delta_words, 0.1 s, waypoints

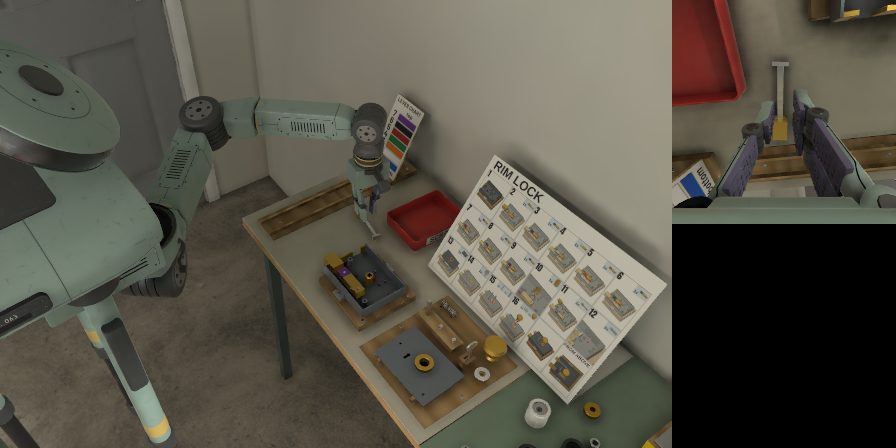R 60 1040 1062, 0 100 -1, -90 0 -44, 19. Base. Camera 1106, -1 72 70, 100 1 0

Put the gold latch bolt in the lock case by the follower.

R down 24 away 10 tipaway 1 cw 1 B500500500
